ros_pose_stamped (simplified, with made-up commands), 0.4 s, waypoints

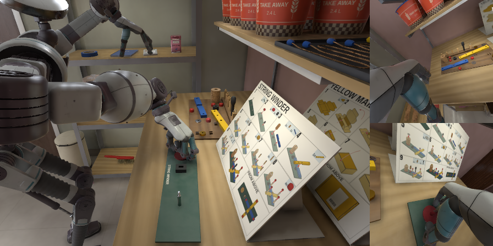R 519 -511 915, 0 1 -100, 34 -94 0, 33, tips 23 21 137, 24 95 139, 9 54 90. L 509 15 1203, 0 0 -100, -100 0 0, 119, tips 21 14 152, 30 -130 154, 6 -130 154. Camera 270 -1134 1406, 35 81 -47, 91 -41 -2
right_pose: {position: {x: 0.5191, y: -0.5106, z: 0.9153}, orientation: {x: -0.985, y: -0.174, z: -0.003, w: 0.003}}
right_gripper: {position: 0.0327}
right_thumb: {thumb_x: 0.0234, thumb_y: 0.0210, thumb_z: 0.1373}
right_index: {index_x: 0.0239, index_y: 0.0946, index_z: 0.1391}
right_middle: {middle_x: 0.0089, middle_y: 0.0537, middle_z: 0.0898}
left_pose: {position: {x: 0.5085, y: 0.0153, z: 1.2031}, orientation: {x: 0.707, y: -0.707, z: 0.000, w: 0.001}}
left_gripper: {position: 0.1190}
left_thumb: {thumb_x: 0.0215, thumb_y: 0.0136, thumb_z: 0.1519}
left_index: {index_x: 0.0299, index_y: -0.1296, index_z: 0.1536}
left_middle: {middle_x: 0.0058, middle_y: -0.1301, middle_z: 0.1545}

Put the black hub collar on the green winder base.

right_pose: {position: {x: 0.5195, y: -0.5108, z: 0.9521}, orientation: {x: -0.985, y: -0.174, z: -0.003, w: 0.003}}
right_gripper: {position: 0.0330}
right_thumb: {thumb_x: 0.0233, thumb_y: 0.0211, thumb_z: 0.1373}
right_index: {index_x: 0.0238, index_y: 0.0950, index_z: 0.1392}
right_middle: {middle_x: 0.0089, middle_y: 0.0546, middle_z: 0.0915}
left_pose: {position: {x: 0.5086, y: 0.0150, z: 1.2032}, orientation: {x: 0.707, y: -0.707, z: 0.000, w: 0.000}}
